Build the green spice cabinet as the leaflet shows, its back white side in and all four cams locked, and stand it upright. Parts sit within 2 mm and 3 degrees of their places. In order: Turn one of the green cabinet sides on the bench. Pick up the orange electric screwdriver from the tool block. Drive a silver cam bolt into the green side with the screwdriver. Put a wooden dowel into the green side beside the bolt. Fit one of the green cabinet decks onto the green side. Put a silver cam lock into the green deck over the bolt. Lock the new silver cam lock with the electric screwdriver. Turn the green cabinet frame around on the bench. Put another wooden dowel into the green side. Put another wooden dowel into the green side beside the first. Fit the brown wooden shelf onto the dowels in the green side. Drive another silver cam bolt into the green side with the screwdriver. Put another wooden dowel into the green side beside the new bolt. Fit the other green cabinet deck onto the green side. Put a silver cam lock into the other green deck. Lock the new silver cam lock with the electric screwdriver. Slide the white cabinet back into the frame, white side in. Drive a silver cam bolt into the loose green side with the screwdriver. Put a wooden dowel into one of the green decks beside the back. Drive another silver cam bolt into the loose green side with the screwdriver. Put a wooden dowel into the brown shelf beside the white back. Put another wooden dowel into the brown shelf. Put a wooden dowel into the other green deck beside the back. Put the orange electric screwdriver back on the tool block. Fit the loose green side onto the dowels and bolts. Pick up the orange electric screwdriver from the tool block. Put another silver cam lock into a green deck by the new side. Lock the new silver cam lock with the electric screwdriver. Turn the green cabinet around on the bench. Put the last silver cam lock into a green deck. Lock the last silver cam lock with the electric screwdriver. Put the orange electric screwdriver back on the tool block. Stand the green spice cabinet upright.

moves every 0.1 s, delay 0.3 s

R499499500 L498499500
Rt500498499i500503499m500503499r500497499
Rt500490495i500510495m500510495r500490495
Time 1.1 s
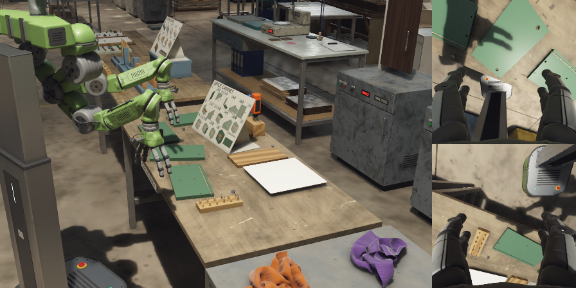C523 R437694668500600500429500570126t518426647i518574647m482574647r482426647e372659700 L435694802500600500571500430126t518574647i518426647m482426647r482574647e361647784

Rt500481488i500520489m500520489r500480489
Rt500476483i500524484m500524484r500476484
Rt500481485i500520486m500520486r500480486
Rt500491491i500511491m500511491r500489491
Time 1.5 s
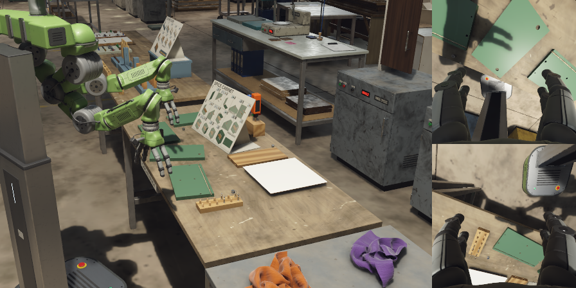C523 R437694668499600500429500570126t518420644i518579644m482579644r482421644e373659700 L435694802500600500571500430126t518574647i518426647m482426647r482574647e361647784

hold
hold
R497500499
R494504493498500501500t500502501i500498502m500498502r500502502
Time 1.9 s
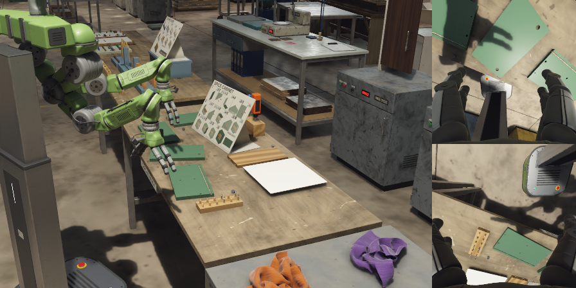C523 R437694668499600500429500570126t518399627i518601630m482601630r482399630e373659700 L435694802500600500571500430126t518574647i518426647m482426647r482574647e361647784

R489509485496501503500t500506505i500491507m500491507r500509507
R480516473494502506500t500502502i500497502m500497502r500503502
R472524462491503508500t500506504i500491506m500491506r500509506
R468528456489503508500t500498498i500503497m500503497r500497497
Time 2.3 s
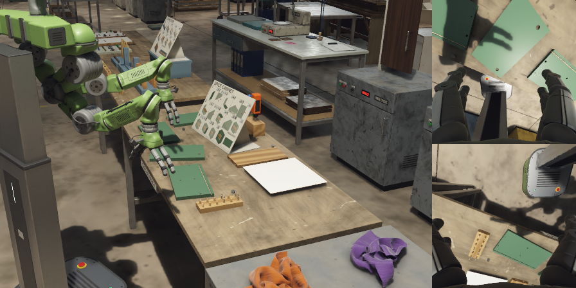C523 R436696666498600498429500570126t518401628i518601630m482601630r482399630e372659700 L435694802500600500571500430126t518574647i518426647m482426647r482574647e361647784

R467529454488502508500
R466529454488502508500t500497498
R466529455488502507500
R466530457487502505500
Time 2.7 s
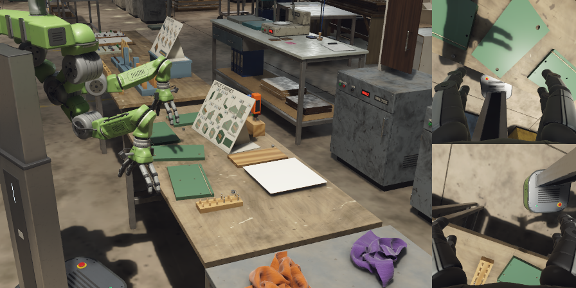C523 R423707649487598486432501573126t518404630i518596633m482596633r482404633e371665700 L435694802500600500571500430126t518574647i518426647m482426647r482574647e361647784

R470530461487500503500
R488525477491497501500
R511518495495493500500
R533511514499489498500
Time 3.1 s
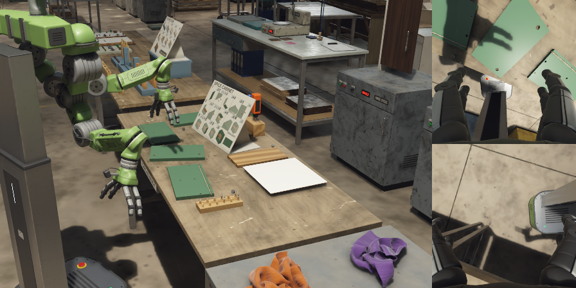C523 R409720629477593470433507574126t518402629i518598631m482598631r482402631e370674702 L435694802500600500571500430126t518574647i518426647m482426647r482574647e361647784

R547506527503486497500
R552504532506485496500
R552503534507485496500
R548502539507485497500
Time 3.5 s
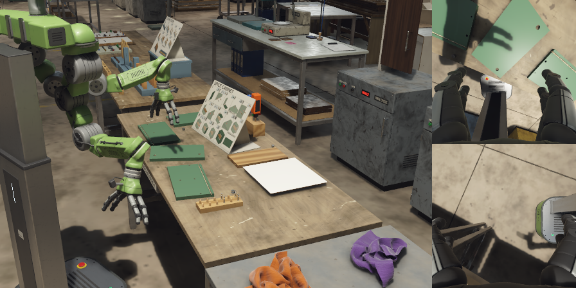C523 R417727630482591463425511565126t518402629i518598631m482598631r482402631e369678702 L435694802500600500571500430126t518574647i518426647m482426647r482574647e361647784

R544501544507485497500
R539500548507486497500
R535499553507486498500
R532499555507485499500
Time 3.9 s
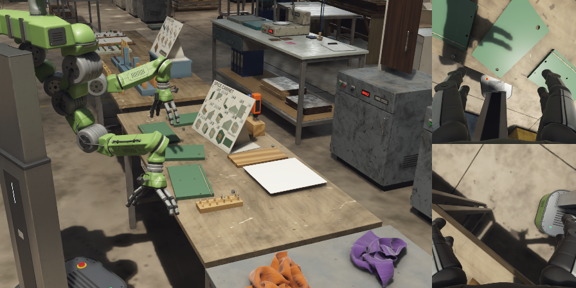C523 R440729646493595469412509547126t518402629i518598631m482598631r482402631e374678699 L435694802500600500571500430126t518574647i518426647m482426647r482574647e361647784

R530499555507485499500
R527499557508486499500
R523497559508486500500
R515496561507486501500
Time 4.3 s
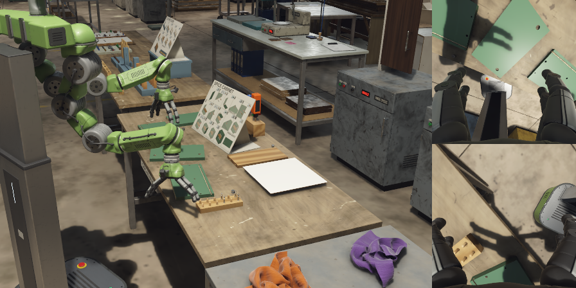C523 R456729669500597477404507527126t518402629i518598631m482598631r482402631e380678698 L435694802500600500571500430126t518574647i518426647m482426647r482574647e361647784

R508496562507486501500
R504496563507486501500
R501495564507486502500
R500495564507486503500
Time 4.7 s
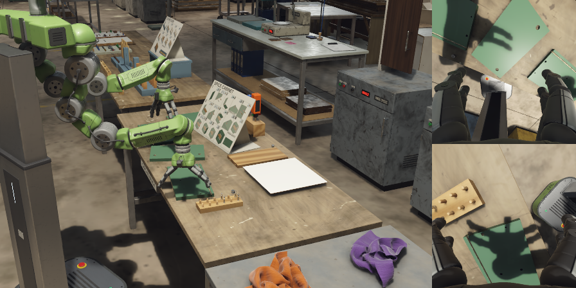C523 R465729695503599486400504507126t518402629i518598631m482598631r482402631e386677700 L435694802500600500571500430126t518574647i518426647m482426647r482574647e361647784

R500495560507487502500
R499496546506490502500
R499496529504494501500
R499497514
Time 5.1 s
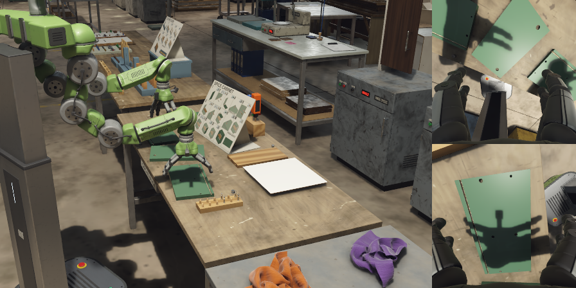C523 R466727723501600495401501486126t518402629i518598631m482598631r482402631e391676705 L435694802500600500571500430126t518574647i518426647m482426647r482574647e361647784

R499498504501499500500
hold
hold
hold
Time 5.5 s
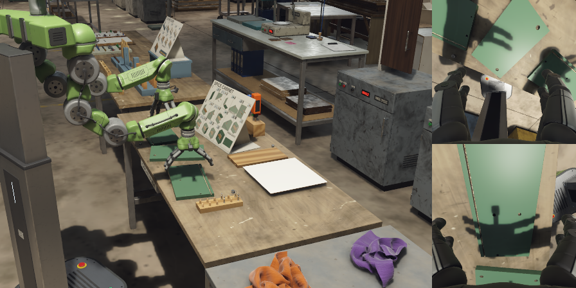C523 R467726734500600500402500479126t518402629i518598631m482598631r482402631e394675708 L435694802500600500571500430126t518574647i518426647m482426647r482574647e361647784

hold
R498499500
R497498500
hold
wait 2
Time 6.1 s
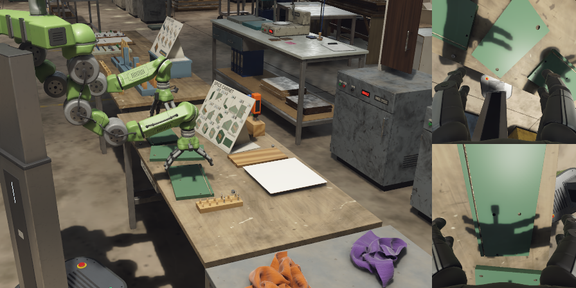C523 R467726734500600500402500478126t518402629i518598631m482598631r482402631e394675708 L435694802500600500571500430126t518574647i518426647m482426647r482574647e361647784

hold
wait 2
R499504499
R500510499
R500518499
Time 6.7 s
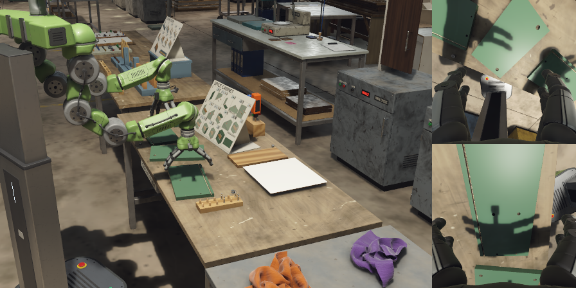C523 R466726734500600500402500478126t518402629i518598631m482598631r482402631e394675708 L435694802500600500571500430126t518574647i518426647m482426647r482574647e361647784

R500525499
R500524499
R500520500
R500516500
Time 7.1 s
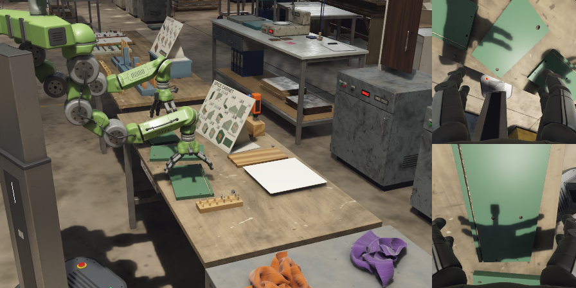C523 R467733733500600500402500478126t518402629i518598631m482598631r482402631e394676708 L435694802500600500571500430126t518574647i518426647m482426647r482574647e361647784

R499513500
R498510500
R498508500
R499504500
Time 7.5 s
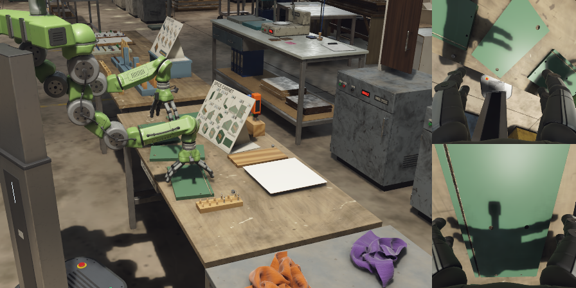C523 R467742733500600500402500478126t518402629i518598631m482598631r482402631e394679708 L435694802500600500571500430126t518574647i518426647m482426647r482574647e361647784

hold
hold
Rt500503503i500497502m500497502r500503502
Rt500508508i500491506m500491506r500509506
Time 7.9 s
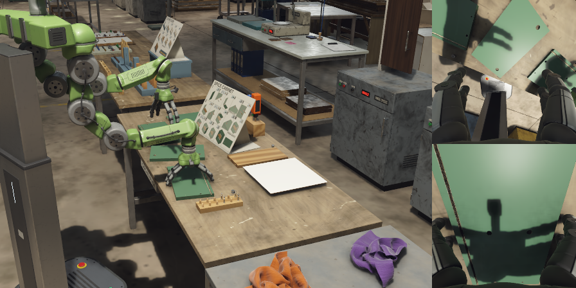C523 R467745733500600500402500478126t518402629i518598631m482598631r482402631e394680708 L435694802500600500571500430126t518574647i518426647m482426647r482574647e361647784

Rt500512509i500487508m500487508r500513508
Rt500513509i500489507m500489507r500511507
Rt500513508i500490506m500490506r500510506
Rt500504502i500490505m500491505r500509505
Rt500515506i500471511m500471511r500528510
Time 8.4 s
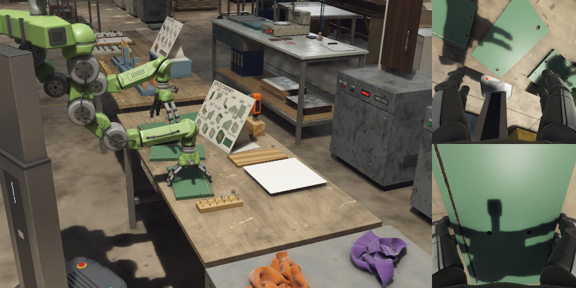C523 R467744733500600500402500478126t518411637i518590636m482590637r482410637e394680708 L435694802500600500571500430126t518574647i518426647m482426647r482574647e361647784

Rt500528509i500451513m500451513r500547512
Rt500532510i500446512m500446512r500554511
hold
Rt500531509i500447511m500447511
hold
R498502499500500500500
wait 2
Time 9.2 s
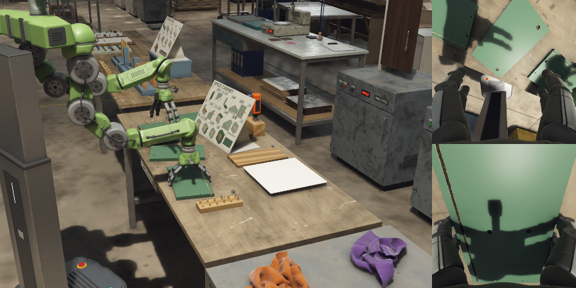C523 R467744733500600500402500478126t518415639i518586638m482586638r482414639e394680708 L435694802500600500571500430126t518574647i518426647m482426647r482574647e361647784

R498498500
R498494500
R499486500
R500477500 L498499500
R499472500
R498470500
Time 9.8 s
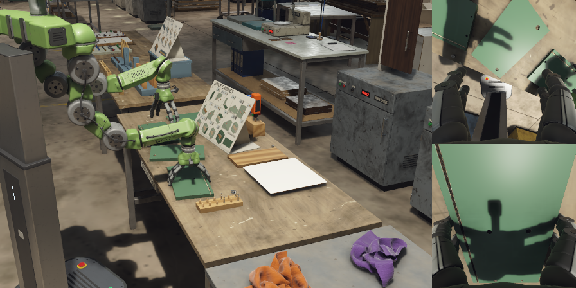C523 R467743733500600500402500478126t518415639i518586638m482586638r482414639e394680708 L435694802500600500571500430126t518574647i518426647m482426647r482574647e361647784

R499475500e503490501 Le501501501
R499484500e503493501
R499492500e503497501
Re502499501
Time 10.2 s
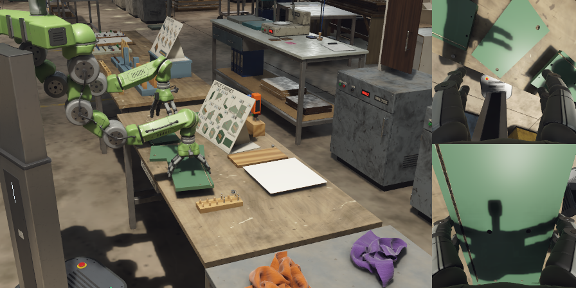C523 R467732733501600500402501478126t518415639i518586638m482586638r482414639e394677708 L435694802500600500571500430126t518574647i518426647m482426647r482574647e361647784

hold
R499497500
hold
hold
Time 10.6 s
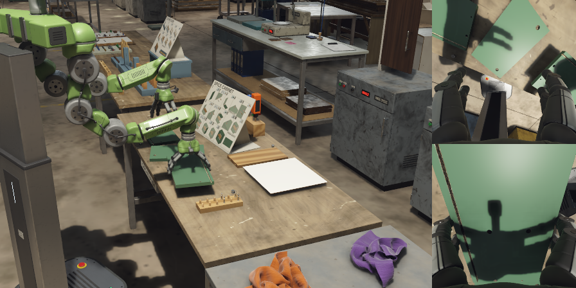C523 R467730733500600500402500478126t518415639i518586638m482586638r482414639e394676708 L435694802500600500571500430126t518574647i518426647m482426647r482574647e361647784

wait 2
R498498501500498500500
R498498503500495500500
R497498505500490500500
R497498507500485499500
R496499509501483499500
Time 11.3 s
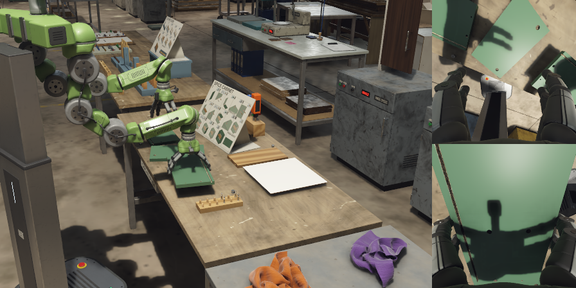C523 R467730733500600500403500476126t518415639i518586638m482586638r482414639e394676708 L435694802500600500571500430126t518574647i518426647m482426647r482574647e361647784

R496498509501483500500
R496498508500483500500
R496499509500482500500
R496499509500482500500
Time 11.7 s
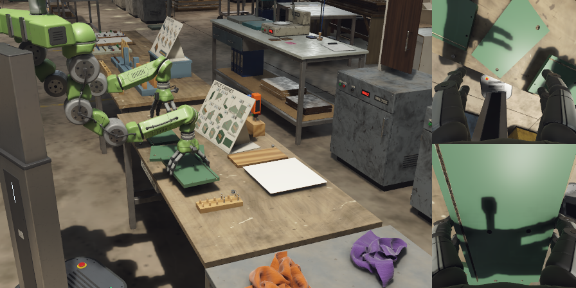C523 R466730737500600501411501455126t518415639i518586638m482586638r482414639e394675709 L435694802500600500571500430126t518574647i518426647m482426647r482574647e361647784

R496498509500483500500
R496498509501483499500
R497499509501483499500
R497499508500482500500
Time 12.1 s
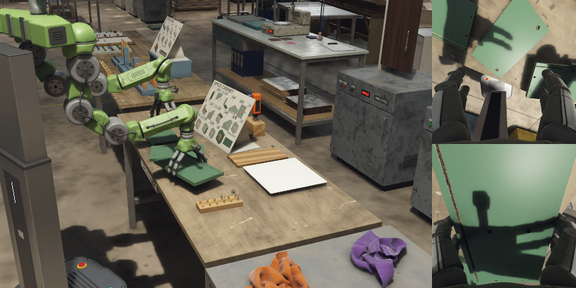C523 R465731741500600500426500432126t518415639i518586638m482586638r482414639e394675710 L435694802500600500571500430126t518574647i518426647m482426647r482574647e361647784

R496498508500482500500
R496498509501483500500
R496499509501483500500
R496498509500483499500
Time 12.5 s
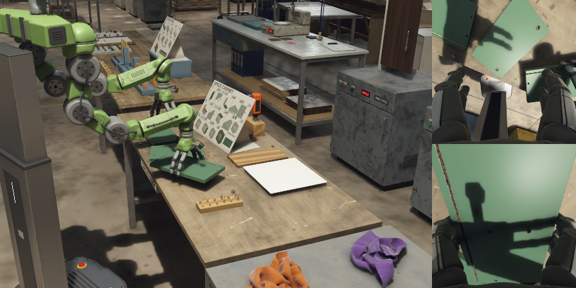C523 R464731745500600501448501415126t518415639i518586638m482586638r482414639e394674711 L435694802500600500571500430126t518574647i518426647m482426647r482574647e361647784

R496498509500482499500
R496498509500482500500
R497498508500483500500
R497499508500483500500
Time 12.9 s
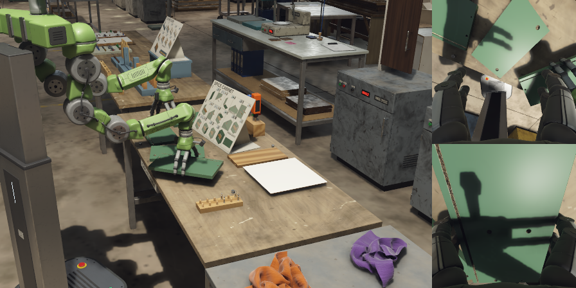C523 R463732749500600501473501404126t518415639i518586638m482586638r482414639e394673712 L435694802500600500571500430126t518574647i518426647m482426647r482574647e361647784

R496499509501483500500
R496498509501482500500
R496498509500482499500
R496499508500483499500
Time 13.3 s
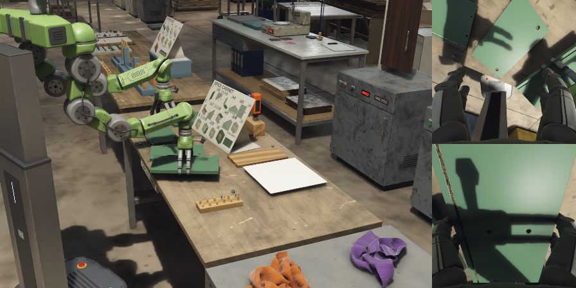C523 R462732753499600501500501400126t518415639i518586638m482586638r482414639e395673713 L435694802500600500571500430126t518574647i518426647m482426647r482574647e361647784

R496499507500485500500
R497498505501489500500
R498497504501494500500
R499497502500497500500
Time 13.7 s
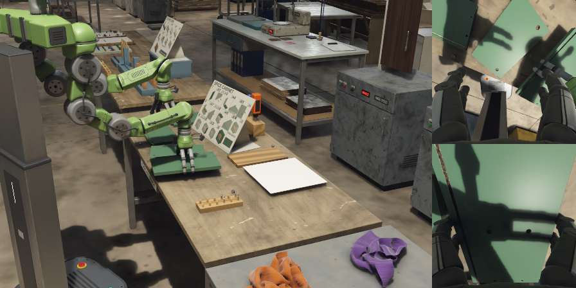C523 R461733756499600501527502404126t518415639i518586638m482586638r482414639e395672715 L435694802500600500571500430126t518574647i518426647m482426647r482574647e361647784

hold
hold
hold
hold
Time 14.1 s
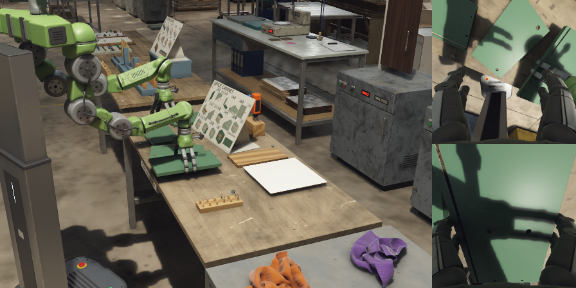C523 R461733758499600502536502407126t518415639i518586638m482586638r482414639e396671715 L435694802500600500571500430126t518574647i518426647m482426647r482574647e361647784

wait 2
R498502499
R498507499
R498514500499500499500
R499519500
R498516500
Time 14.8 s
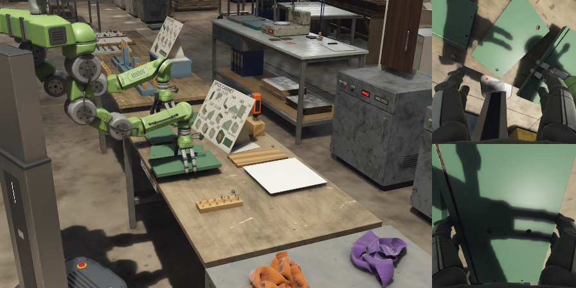C523 R461734758499600502535502406126t518415639i518586638m482586638r482414639e396672715 L435694802500600500571500430126t518574647i518426647m482426647r482574647e361647784

R499509500
R499505500
R498504500
R498501500
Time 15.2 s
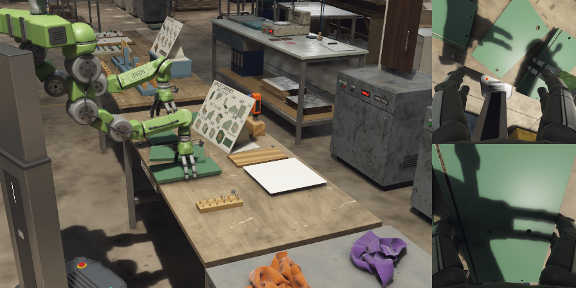C523 R461742758499600501535501406126t518415639i518586638m482586638r482414639e396674716 L435694802500600500571500430126t518574647i518426647m482426647r482574647e361647784

hold
hold
hold
R499500500t500515506i500474509m500474509r500526509
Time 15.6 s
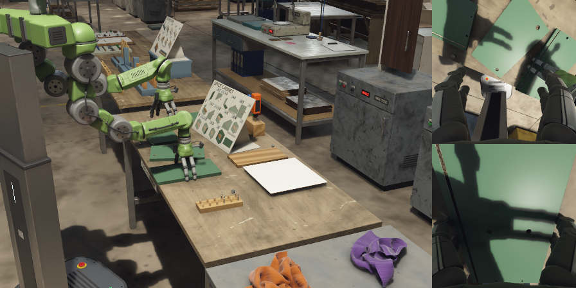C523 R461744758500600500535501406126t518415639i518586638m482586638r482414639e396674716 L435694802500600500571500430126t518574647i518426647m482426647r482574647e361647784

Rt500501500i500500501m500500501r500500501
Rt500499500i500501500m500501500r500499500
Rt500499499i500501499m500501499r500499499
Rt500499499i500500499m500500499r500500499
Rt500498498i500501498m500501498r500499498
Rt500494495i500505497m500505497r500495497
Ri500507496m500507496r500493496
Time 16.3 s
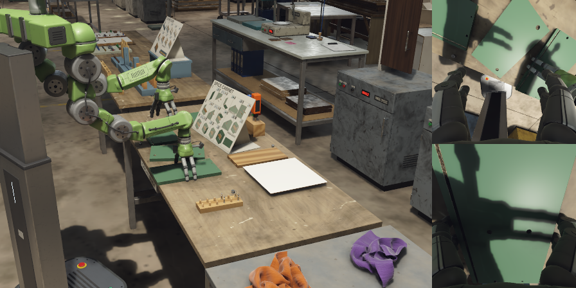C523 R461744758500600500535501406126t518412637i518590637m482589637r482411637e396674716 L435694802500600500571500430126t518574647i518426647m482426647r482574647e361647784

R498496500500499500500t500497498i500504498m500503498r500496498
R498489500i500499500m500499500r500501500
R499479500t500501501i500498501m500498501r500502501
R499467500
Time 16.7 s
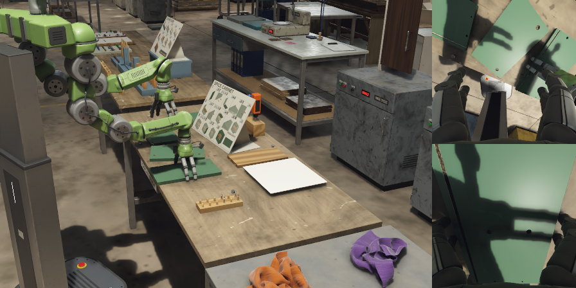C523 R461744758499600501536501407126t518407633i518595633m482595633r482406634e396674716 L435694802500600500571500430126t518574647i518426647m482426647r482574647e361647784

R499464500
R498470500
R499480500500500501500
R499491500
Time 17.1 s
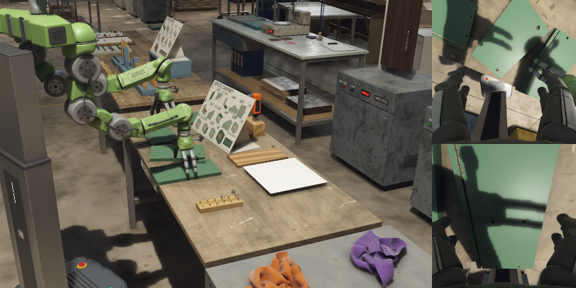C523 R461733758500600501536501407126t518407634i518593634m482592634r482407634e396672716 L435694802500600500571500430126t518574647i518426647m482426647r482574647e361647784

hold
hold
hold
hold
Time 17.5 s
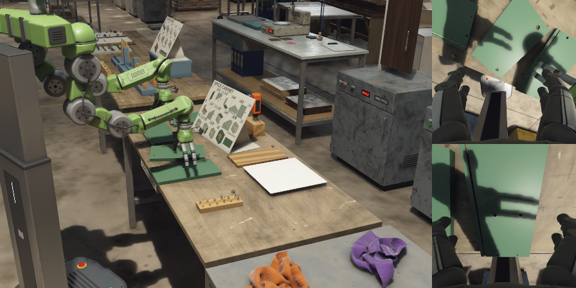C523 R461727758499600501536501407126t518407634i518593634m482592634r482407634e396670716 L435694802500600500571500430126t518574647i518426647m482426647r482574647e361647784

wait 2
B501500499
B506498497
B512496493
B519493489
B525491485
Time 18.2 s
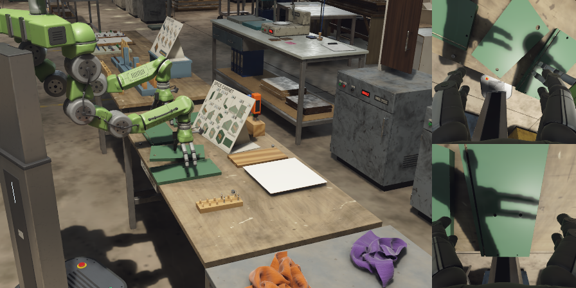C523 R461727758499600501536501407126t518407634i518593634m482592634r482407634e396669716 L435694802500600500571500430126t518574647i518426647m482426647r482574647e362647784

B531490482
B535488479
B540486477
B544484474
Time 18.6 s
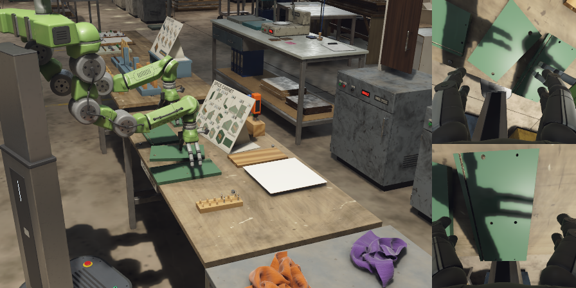C523 R469726757499600501533501406126t518407634i518593634m482592634r482407634e404669717 L444693802500600500569500428126t518574647i518426647m482426647r482574647e371647786

B547483472
B550482471
B552482470
B553481468
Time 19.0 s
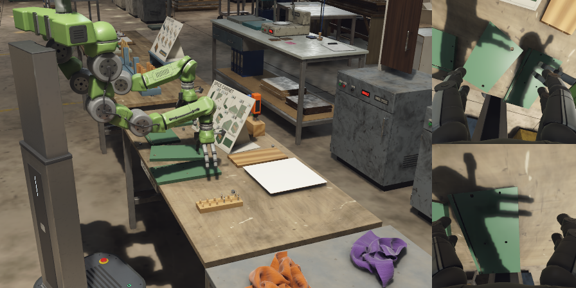C523 R488727754499600501526501404126t518407634i518593634m482592634r482407634e420669719 L467694801500600500564500423126t518574647i518426647m482426647r482574647e392647791

B554480467
B554481468
B553482469
B551482470
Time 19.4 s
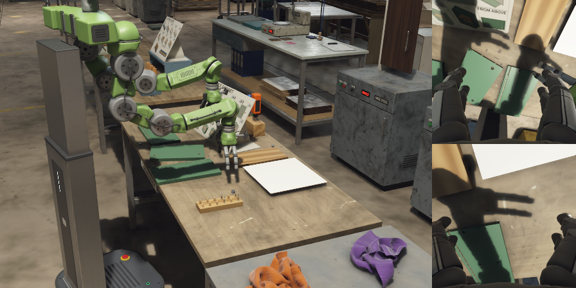C523 R512727749499600501517501401126t518407634i518593634m482592634r482407634e441669720 L496694797500600500556500417126t518574647i518426647m482426647r482574647e420647794

B549482471
B546484473
B543485475
B538487478
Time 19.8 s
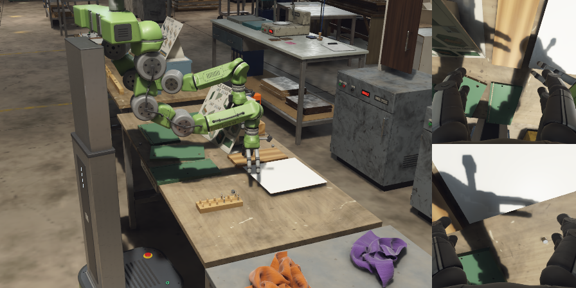C523 R537727741499600501508501400126t518407634i518593634m482592634r482407634e463669719 L525694790500600500548500412126t518574647i518426647m482426647r482574647e449647794

B533488481
B527490484
B522492487
B516495490
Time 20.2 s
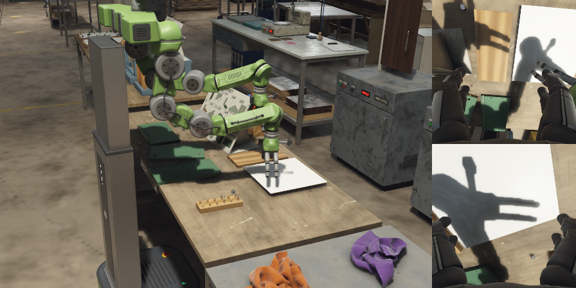C523 R556727732499600501500501400126t518407634i518593634m482592634r482407634e481669717 L548694783500600500541500409126t518574647i518426647m482426647r482574647e473647793

B509497494
hold
hold
hold
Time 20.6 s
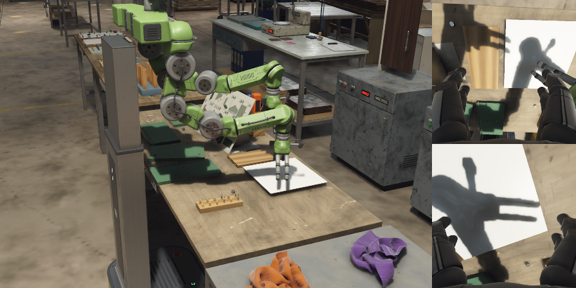C523 R566727727499600502496502400126t518407634i518593634m482592634r482407634e490669715 L560694778500600500537500407126t518574647i518426647m482426647r482574647e485647791

hold
hold
hold
hold
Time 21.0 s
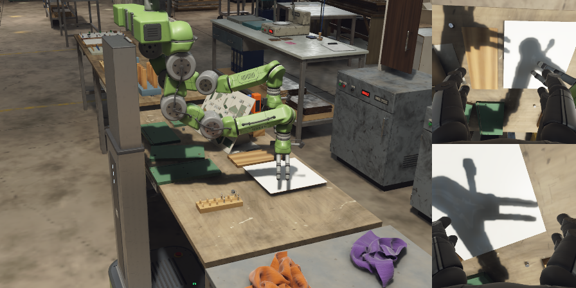C523 R566727727499600501495501400126t518407634i518593634m482592634r482407634e490669715 L560693777500600500537500407126t518574647i518426647m482426647r482574647e486647791

hold
hold
hold
hold
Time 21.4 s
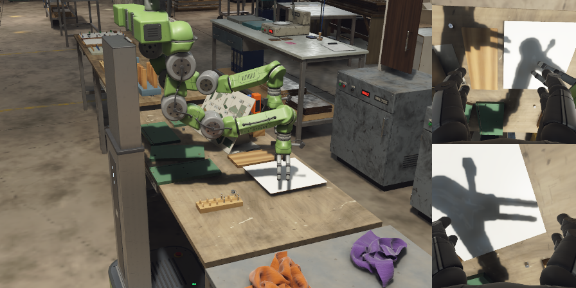C523 R567727727499600501495501400126t518407634i518593634m482592634r482407634e491669715 L561694777500600500537500407126t518574647i518426647m482426647r482574647e486647791

L502499506500496500500t500494500i500506500m500506500r500494500
L507498513500490500500t500489500i500511500m500511500r500489500
L513497524500481500500t500489500i500512500m500512500r500488500
L518496534500474500500t500491500i500511500m500511500r500489500
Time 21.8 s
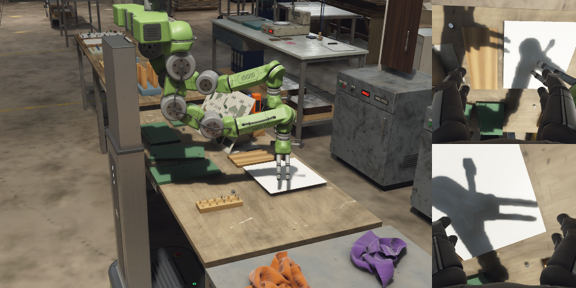C523 R567727727499600501495501400126t518407634i518593634m482592634r482407634e491669715 L561694777500600500537500407126t518574647i518426647m482426647r482574647e486647791

L520495538500471499500t500493500i500511500m500511500r500489500
L519495539500470499500t500495500i500511500m500511500r500489500
L516495537500471499500t500495500i500511500m500511500r500489500
L514495535501472499500t500494500i500511500m500511500r500489500
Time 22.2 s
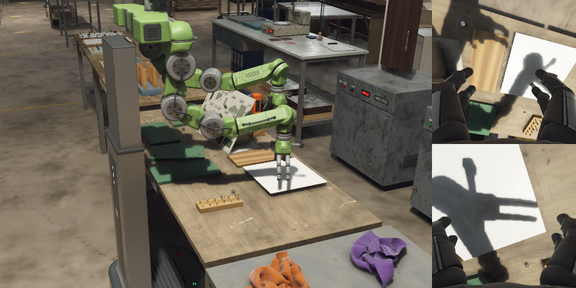C523 R567727727499600501495501400126t518407634i518593634m482592634r482407634e491669715 L567693787499600500560501420106t518561647i518439647m482439647r482561647e492645795

L512495533501473499500t500492500i500511500m500511500r500489500
L509495532500475500500t500491500i500510500m500510500r500489500
L506496530500477500500t500491500i500505500m500505500r500495500
L505496528500478499500t500491500i500504500m500504500r500496500
